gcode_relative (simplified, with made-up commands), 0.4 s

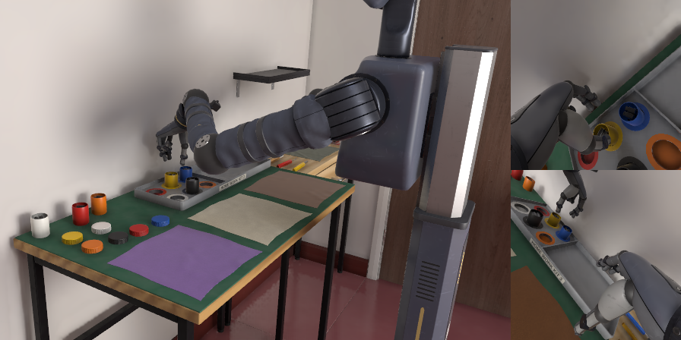R 496 -283 122, 27 12 -96, 87 41 29, 96, tips 15 -12 123, 21 106 124, 4 106 125, -13 107 122, -28 104 102. L 679 -21 96, 0 -1 -100, -99 16 0, 52, tips 15 -14 124, 23 -80 125, 6 -80 125, -10 -41 66, -21 -39 59. Base. Camera -226 1129 541, 45 -84 -31, -87 -49 5

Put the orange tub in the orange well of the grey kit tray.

T2 G91 G1 X8.2 Y59.2 Z0.2 A0.0 B-0.1 C10.5 S51.6
